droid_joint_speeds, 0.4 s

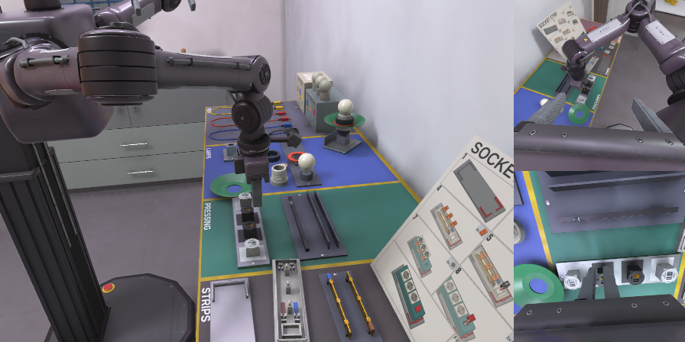R joints 105 49 -116 103 -74 7 -35, 475 -243 876, 0 0 -100, -3 -100 0, 12. L joints 109 43 -47 127 -72 29 -57, 319 -28 1272, 17 -75 -64, -97 -22 0, 110. Torso joints 687. Base. Camera 396 -962 1347, 10 87 -48, 99 -14 -5

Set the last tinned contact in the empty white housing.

[-0.09, -0.53, -0.04, -0.77, 0.07, 0.23, -0.34, 0.81, -0.01, 0.00, 0.00, 0.01, 0.00, -0.01, 0.01, 0.00, 0.004, 0.000, 0.000, 0.000]
